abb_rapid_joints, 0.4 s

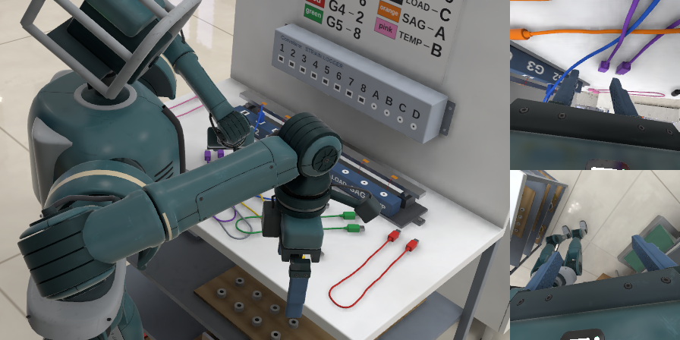R joints 7 123 20 109 -49 102 -153, 312 -366 412, 0 0 -100, 0 -100 0, 110. L joints 54 87 -92 127 -146 98 -34, 268 506 51, -1 71 -70, -100 -4 -2, 50. Torso joints 486. Base. Camera 171 -1109 1090, 9 82 -56, 100 -5 8
T_ROB_R: MoveAbsJ [7.4,122.7,19.8,109.3,-49.3,101.9,-152.7], vmax, fine, tool0;
T_ROB_R: g_MoveTo 110.0;
T_ROB_L: MoveAbsJ [53.9,86.5,-92.2,126.9,-145.5,97.6,-34.5], vmax, fine, tool0;
T_ROB_L: g_MoveTo 49.8;
Set_torso [486.3];
Set_base [0.0,0.0,0.0];

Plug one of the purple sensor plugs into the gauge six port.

T_ROB_R: MoveAbsJ [7.5,122.6,19.8,109.3,-49.3,101.9,-152.6], vmax, fine, tool0;
T_ROB_L: MoveAbsJ [53.3,87.8,-92.7,127.3,-146.5,96.2,-34.7], vmax, fine, tool0;
Set_base [-0.2,0.0,0.0];
